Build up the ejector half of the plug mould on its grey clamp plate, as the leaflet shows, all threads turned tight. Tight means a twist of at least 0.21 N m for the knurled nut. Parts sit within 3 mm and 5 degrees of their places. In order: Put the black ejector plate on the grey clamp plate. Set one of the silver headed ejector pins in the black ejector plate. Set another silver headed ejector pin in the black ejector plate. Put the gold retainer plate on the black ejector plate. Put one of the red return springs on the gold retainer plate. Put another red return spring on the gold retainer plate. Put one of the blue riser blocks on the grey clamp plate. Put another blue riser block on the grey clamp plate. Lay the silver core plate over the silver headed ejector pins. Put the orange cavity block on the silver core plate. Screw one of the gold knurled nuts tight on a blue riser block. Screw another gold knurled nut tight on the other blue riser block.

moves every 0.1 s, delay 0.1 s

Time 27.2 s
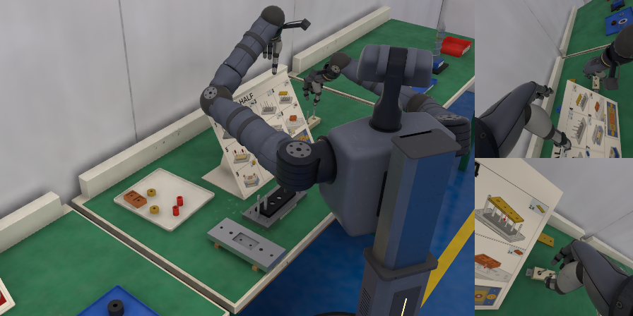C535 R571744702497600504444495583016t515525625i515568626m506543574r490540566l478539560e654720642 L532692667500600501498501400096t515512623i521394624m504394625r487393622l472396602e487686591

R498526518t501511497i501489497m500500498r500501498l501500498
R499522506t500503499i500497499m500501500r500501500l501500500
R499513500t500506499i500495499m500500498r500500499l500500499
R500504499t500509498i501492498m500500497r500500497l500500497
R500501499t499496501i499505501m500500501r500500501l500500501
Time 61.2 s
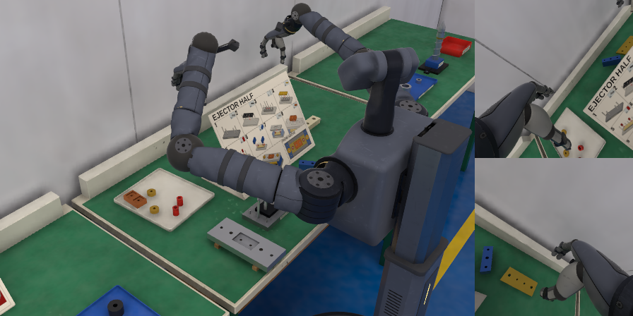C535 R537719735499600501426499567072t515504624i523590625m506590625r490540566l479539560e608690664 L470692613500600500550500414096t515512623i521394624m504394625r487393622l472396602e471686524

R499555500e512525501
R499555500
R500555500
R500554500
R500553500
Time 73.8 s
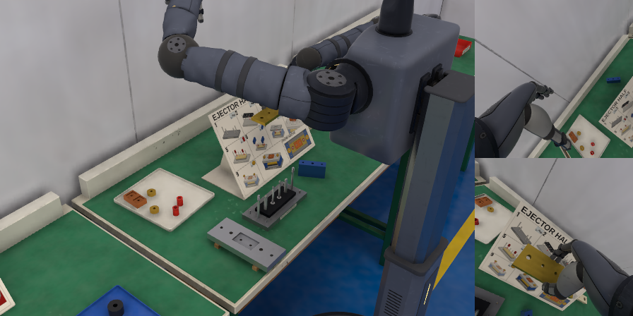C535 R531714627498600501423498564050t515513624i523578626m507578626r490543556l478542551e615662660 L470629613500600500550500414096t515512623i521394624m504394625r487393622l472396602e471622524

R504512447500499500500e467524484
R504515449e468526480
R504519451e470527476
R503527457500499499500e478528475
R503536465e486527476
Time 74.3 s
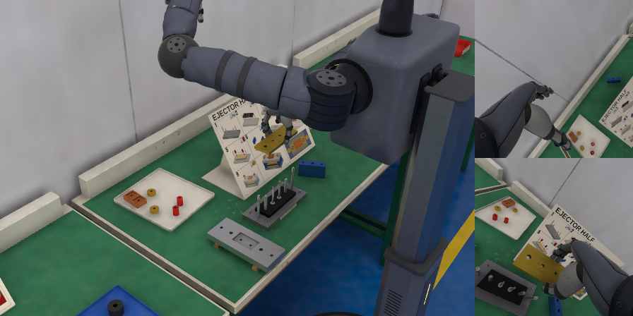C535 R532723599498600501423498563050t515513624i523578626m507578626r490543556l478542551e598676650 L470629613500600500550500414096t515512623i521394624m504394625r487393622l472396602e471622524

R502542475499499500500e495524480
R501543485e501519485
R501536493e503513490
R501525498e504508494
R501513499e503504497
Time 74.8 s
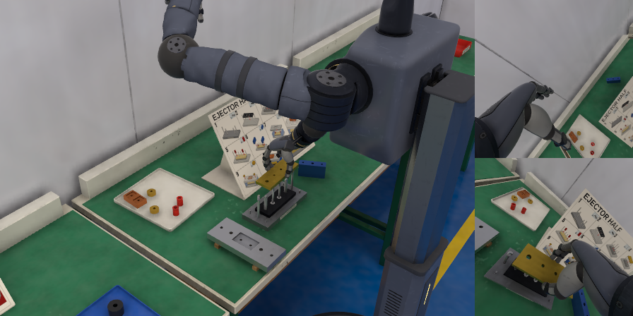C535 R533745587499600501422498562050t515513624i523578626m507578626r490543556l478542551e595688640 L470629613500600500550500414096t515512623i521394624m504394625r487393622l472396602e471622524

Re501501499
hold
hold
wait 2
R500498501
hold
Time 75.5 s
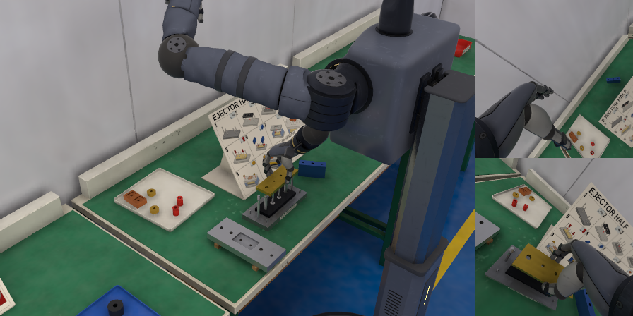C535 R533749587499600501422498562050t515513624i523578626m507578626r490543556l478542551e596689639 L470629613500600500550500414096t515512623i521394624m504394625r487393622l472396602e471622524

R501498501
hold
hold
hold
R500500499500500501500
R499502499499500501500
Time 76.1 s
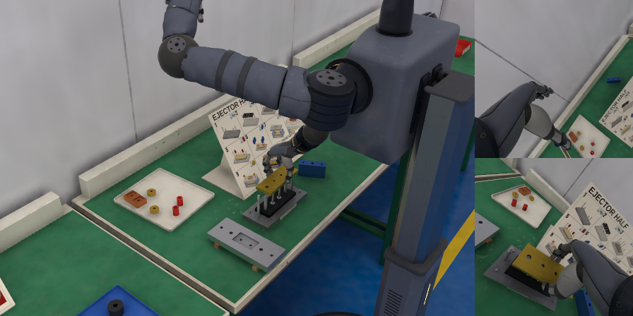C535 R533749587499600501422498562050t515513624i523578626m507578626r490543556l478542551e596689640 L470629613500600500550500414096t515512623i521394624m504394625r487393622l472396602e471622524

R499502499498499501500
R499502500498499502500
R500503500498500502500
R500503499t502538489i499479495
R500502499
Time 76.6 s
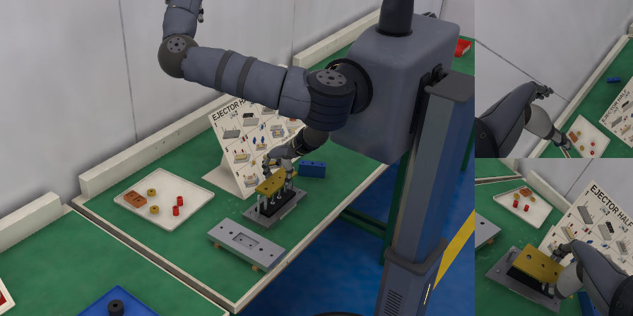C535 R533752587496600498421498562050t515513624i523578626m507578626r490543556l478542551e598689640 L470629613500600500550500414096t515512623i521394624m504394625r487393622l472396602e471622524

R500502499
R500503500
R500503500
R501503500
R501502500
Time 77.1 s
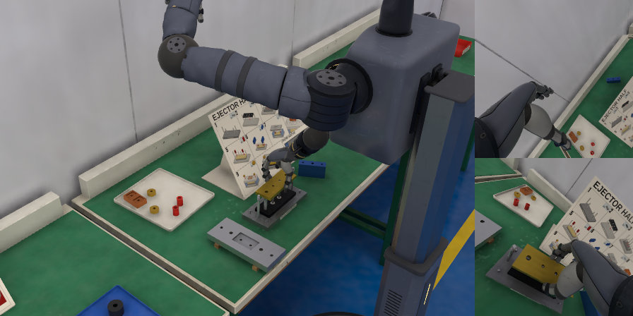C535 R533754587496600498421498562050t514513624i524578626m507578626r490543556l478542551e598690639 L470629613500600500550500414096t515512623i521394624m504394625r487393622l472396602e471622524

R500503500
R500503500t505538489i498480495m498481494e498499500
hold
R500499500
hold
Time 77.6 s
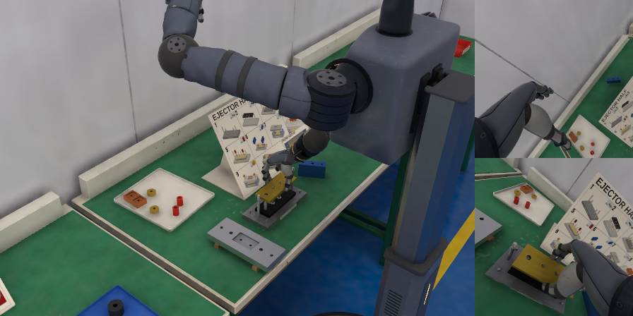C535 R533757587496600498422498562050t515513624i524578625m506578625r490543556l478542551e598691639 L470629613500600500550500414096t515512623i521394624m504394625r487393622l472396602e471622524

hold
R501505500
R500512499
R500516499
R500516500
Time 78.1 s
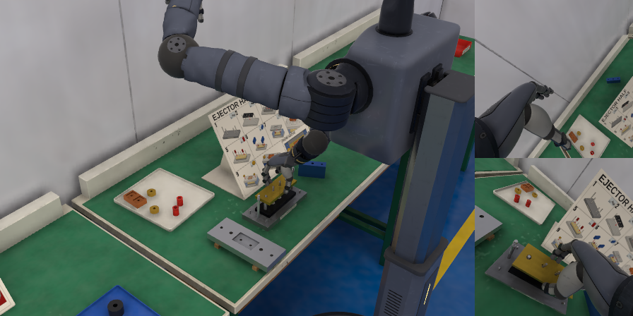C535 R533760587496600498422498562050t515513624i524578625m505578625r490543556l478542551e599692638 L470629613500600500550500414096t515512623i521394624m504394625r487393622l472396602e471622524

R501515500e499503496
R500513500
R499508500
R500505500
R501501500
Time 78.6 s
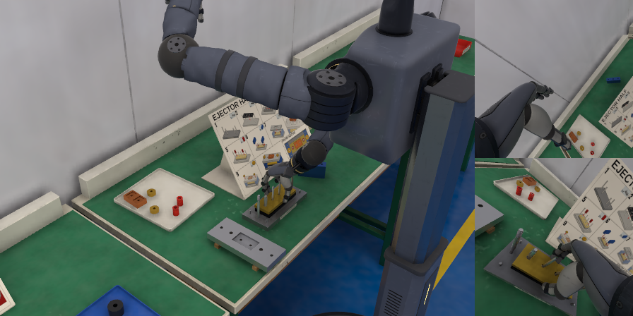C535 R533768587496600497421498562050t515513624i524578625m505578625r490543556l478542551e599694635 L470629613500600500550500414096t515512623i521394624m504394625r487393622l472396602e471622524

hold
R501501500
hold
R501502500t502530494i499485497m500486497
Rt500510499i500495499m500495499
R501500500t500499500i500501500m500501500
Rt500498500i500502500m500502500
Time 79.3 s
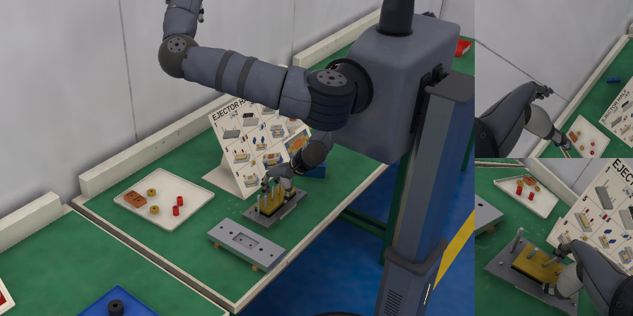C535 R533769587496600497421498562051t515513624i524578625m506578625r490543556l478542551e599694635 L470629613500600500550500414096t515512623i521394624m504394625r487393622l472396602e471622524

R500499500t500497500i500503500m500503500
Rt500496500i500504500m500503500
Rt500490499i500511500m500510500r500498503l500500503
Rt500493500i500507500m500508500r500499503l500499503
Rt500497500r500498506l501498506
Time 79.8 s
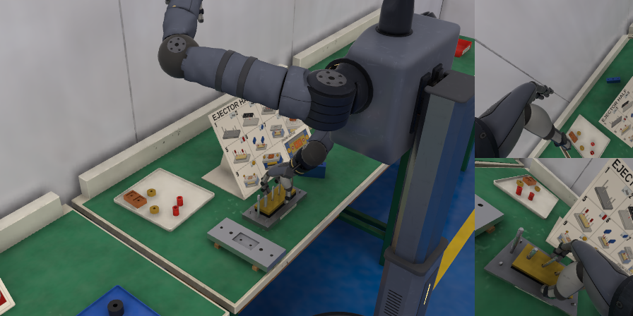C535 R533768587496600497421498562064t515506624i524585625m506584626r490543557l478541552e599694635 L470629613500600500550500414096t515512623i521394624m504394625r487393622l472396602e471622524

R500500500t500501500r500499504l500499503
Rt500502500l500500503 Lr500502500
Rr500500502l500500502 Li501500500m501500500r500520501l501508504
Rr500500502 Li502500500r501552487l503537506
Rr500500502 Li502500500m502500500r502562457l507561486
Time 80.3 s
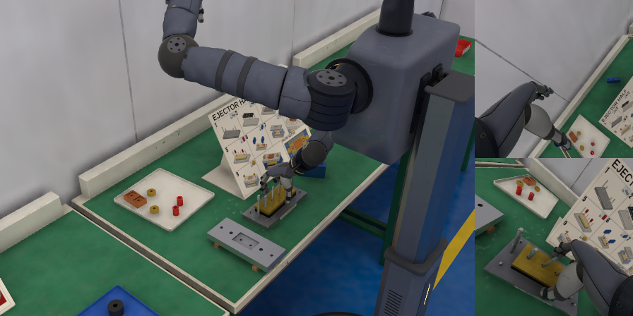C535 R533768587496600497421498562070t515504624i524589625m506589625r490541563l478540557e599694635 L470629613500600500550500414096t515512623i521394624m504394625r488400622l472398603e471622524

Rr500500502l500500501 Lr502540448l506552460
Lr502512462l504525456
Lr501501488l500503475
Rl501499501 Lr500500498l501500492
R500498500 L500502499t500496501i501507501m500504500r500500497l500500495
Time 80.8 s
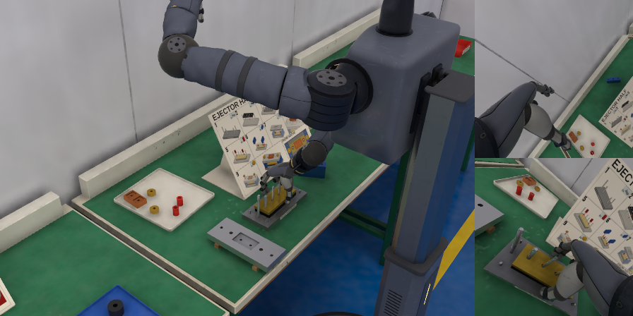C535 R533768587496600497421498562070t515504624i524589625m506589625r490541565l478540559e599694635 L470629613500600500550500414096t515512623i523394624m506394625r490460569l478461565e471622524

R500492500 L501510495t500488501i501515501m500512500l500500496
R500483500 L502521490i500514501m500512500
R502471502500498500500e499488512 L503535484500499500500t500487500i500511500m500512500
R504463507500496499500e501481519 L504545480t500488500i500511500m500512500
R512467521500494499500e514475528 L505550478500499500500t500487500i500511500m500512500
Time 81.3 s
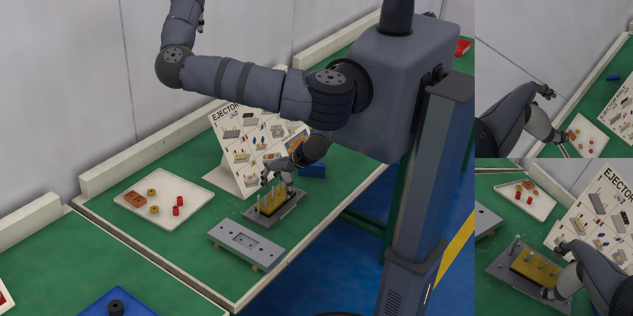C535 R533761588496600497421498561070t515504624i524589625m506589625r490541566l479539560e599692638 L471638609499600500551501414075t515499624i524411626m506407625r490460566l478461560e468628519

R520474535501492499500e530469535 L505551478t500487500i500511500m500512500
R527484545501489499500e541463535 L504551479500499500500t500489500i500505500m500512500
R528491548500488499500e547460531 L503551480t500492500i500506500m500505500
R528494548500488499500e550460525 L501552480500499500500t500498500m500505500
R528494548501487499500e551460518 L498552479500498500500t500498500
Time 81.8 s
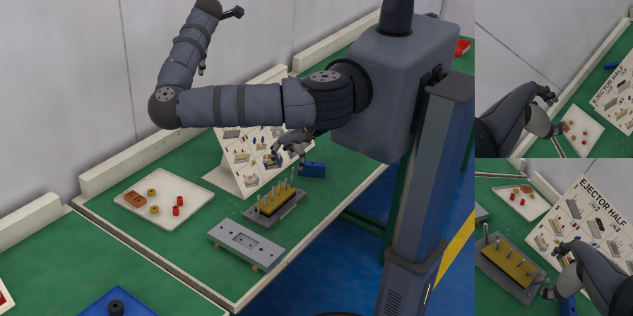C535 R544749607498600498412499547070t515504624i524589625m506589625r490541566l479539560e616674655 L473666598499600501552501415041t515481624i524425626m506425625r490460566l478461560e466644502

R528495548501487499500e551461511 L494552480t500495499i500504499m500505499r500500499
R528495547501488500500e546462505 L492552482500499500500t500498500i500501500m500501500r499500500
R527495547501489500500 L491552483500499500500
R525495544500491499500 L489552484500498500500i500498500
R519496534500494500500 L485552486t500501500i500499500
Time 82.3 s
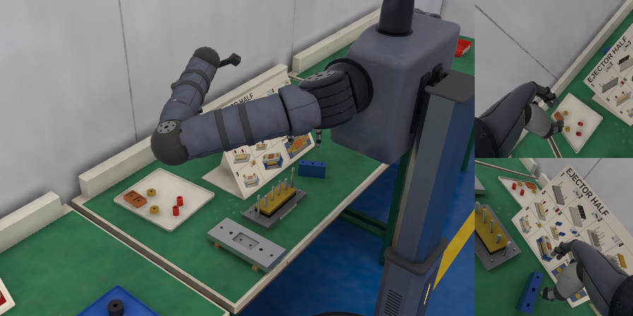C535 R559746633499600500403499525070t515504624i524589625m506589625r490541566l479539560e642653660 L470694587499600501555501416034t515478624i524429626m506428625r490460566l478461560e469656487

R512498523500496500500 L482551487501499500500r501500500
R506500511 L481551487501498500500
R502499503 L480552488e506511491
L482552490e506513495
R500500500500500500500 L484552491500499501500e508517498
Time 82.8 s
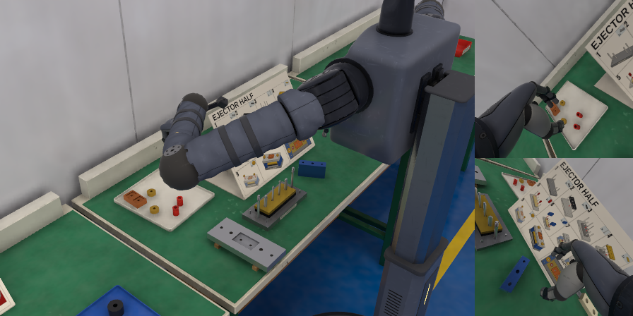C535 R565744644499600500402499518070t515504624i524589625m506589625r490541566l479539560e650647659 L460723580499600501557501418036t515479624i524427626m506428625r490460566l478461560e473665479

L488553493e509520502
L491554495501498500500e509520506
L493553496
L496550497
L498539499
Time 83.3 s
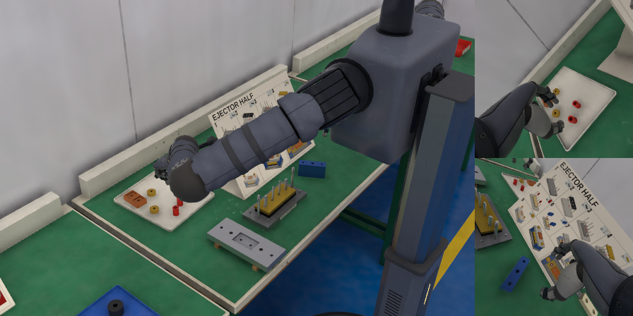C535 R565744644499600500402499518070t515504624i524589625m506589625r490541566l479539560e650647659 L454752577499600501559502419036t515479624i524428626m506428625r490460566l478461560e478675481

L500526500
L500512500
L500504500
hold
hold
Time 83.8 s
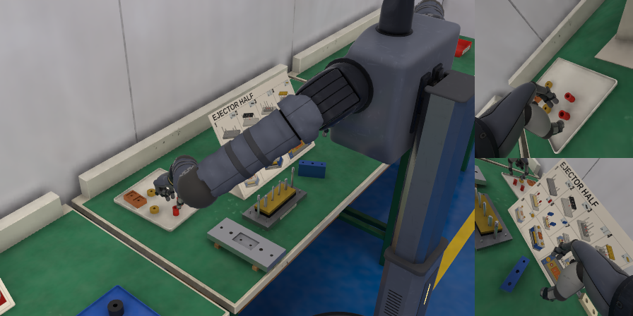C535 R565744644499600500402499518070t515504624i524589625m506589625r490541566l479539560e650647659 L453765576499600502559502419036t515479624i524428626m506428625r490460566l478461560e481681485

L501507500
L501514499
L501516499
L501512500
L500507500
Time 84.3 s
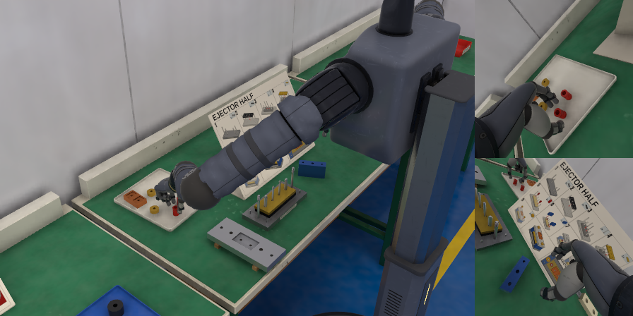C535 R565744644499600500402499518070t515504624i524589625m506589625r490541566l479539560e650647659 L454770576499600502559502419036t515479624i524428626m506428625r490460566l478461560e482684486

hold
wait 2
Lt500495500i500506500m500505500
hold
Li500506500m500505500
Lt500496500i500506500m500505500
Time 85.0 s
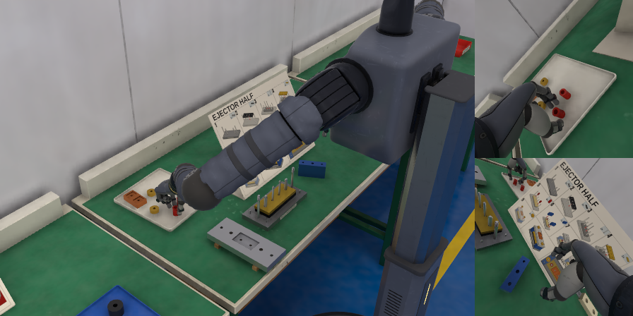C535 R565744644499600500402499518070t515504624i524589625m506589625r490541566l479539560e650647659 L454771576499600502559502419028t515475624i524432626m506432625r490460566l478461560e483685487

Li500506500m500505500
Lt500496500i500506500m500505500
Lt500496500i500506500m500505500
Lt500496500i500506500m500505500
Lt500501500i500501500m500505500
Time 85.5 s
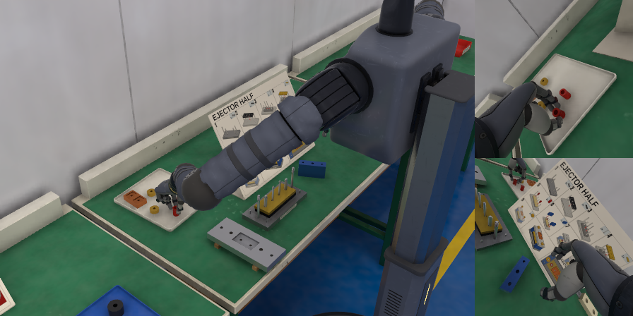C535 R565744644499600500402499518070t515504624i524589625m506589625r490541566l479539560e650647659 L454771576499600502559502419016t515471624i524440626m506439625r490460566l478461560e483685487

Lm500506500
Lt501492498i499505498m500502498
Lt501484496i498509497m500503497r500500497l501500497
Lt501487497i499507498m500501498
Lt501487497i499507498m500504498r500500497
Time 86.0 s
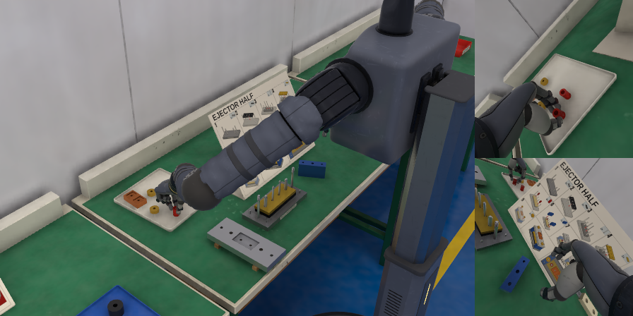C535 R565744644499600500402499518070t515504624i524589625m506589625r490541566l479539560e650647659 L454771576499600502559502419012t515470624i524443626m506442625r490460565l479461559e483685487

Li498508498m500505498r500500497l501500497
hold
Lt502488497i498508497r500500497
Lr500500497l500500498
hold
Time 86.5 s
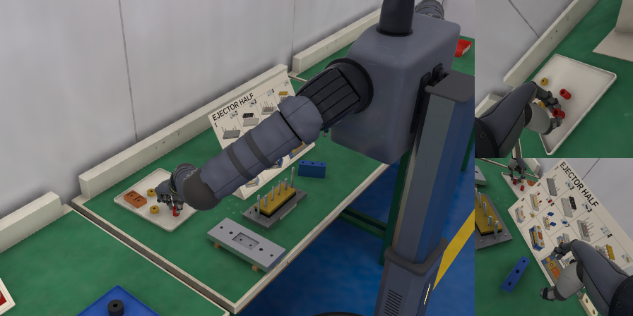C535 R565744644499600500402499518070t515504624i524589625m506589625r490541566l479539560e650647659 L454771576499600502559502419012t514469624i524443626m506442625r491460561l480461555e483685487

L505497501
L513491504500502500500t503487496r499499498l500499499
L524485506500505501500
L536479507500507500500e497495493
L544477507499509500500r500499499l500499499e496494492
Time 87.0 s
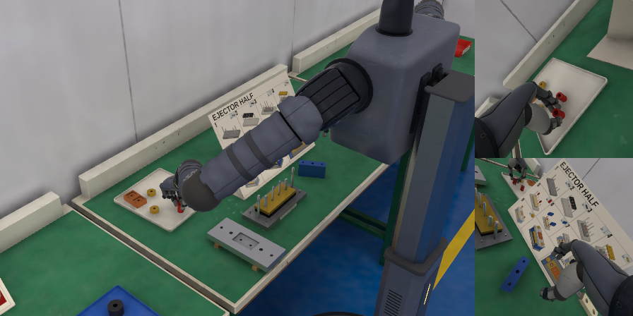C535 R565744644499600500402499518070t515504624i524589625m506589625r490541566l479539560e650647659 L459768578498600502556503417012t515469624i524443626m507442625r490460557l479460552e483684485

L547477505499510500500t503486496i498509497m499506498e498495493
L549478503500512500500t503484495m499507497r500498499l500499499e499496493
L550481500500512499500t503482494i497511496l500499499
L551484497500512499500
L550485495500513500500
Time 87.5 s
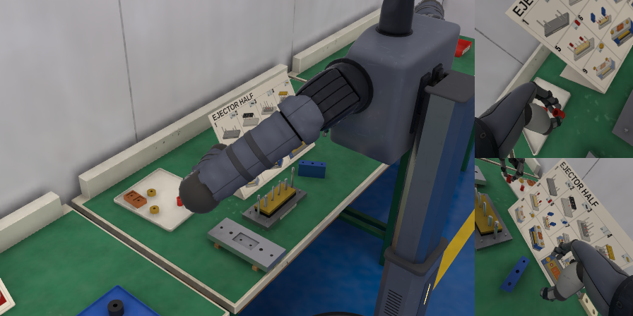C535 R565744644499600500402499518070t515504624i524589625m506589625r490541566l479539560e650647659 L485756580498600502538502408011t515469624i524443626m506443625r490458556l478459551e482682481

L551486493500513500500t503486496i498510497m500506498r500499500
L551487493500512499500t503488497i499509497m500504498
L550488493499510499500t502488497e503505503
L548490493499508500500e504507506
L537497495500506500500t502486496
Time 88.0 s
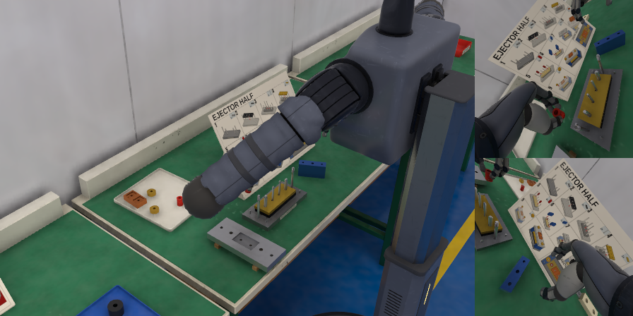C535 R565744644499600500402499518070t515504624i524589625m506589625r490541566l479539560e650647659 L513748576499600502517502401012t515469624i525443626m506443625r490457556l478458551e484684479

L520509497500504500500m500505498
L507513499t503485495i497509496
hold
L500501500500500499500
Lt502485496i498510497
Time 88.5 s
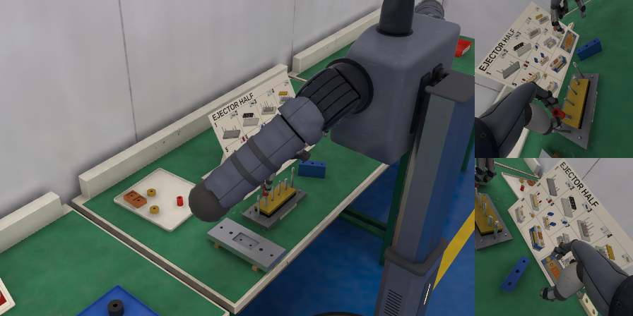C535 R565744644499600500402499518070t515504624i524589625m506589625r490541566l479539560e650647659 L524751575499600502511502401011t515469624i524442626m506442625r490457556l478458551e487688481

hold
L500501500t502488497i498509497m500504498
L500503500500500499500
L500505501501500498500
L499505500501500498500i499509497
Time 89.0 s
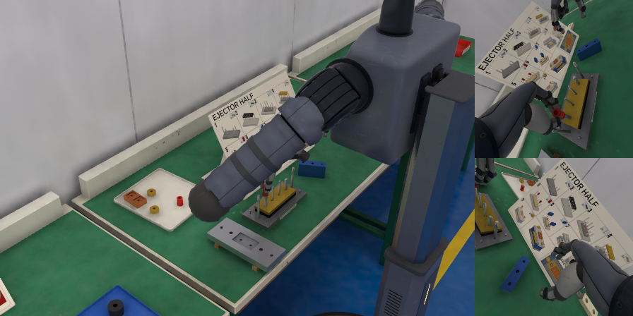C535 R565744644499600500402499518070t515504624i524589625m506589625r490541566l479539560e650647659 L524751575500600502511502401012t515469624i524442626m506442625r490457556l478458551e487688481

L499505500501500498500
L500505500500500498500
L500504500500500498500
hold
hold
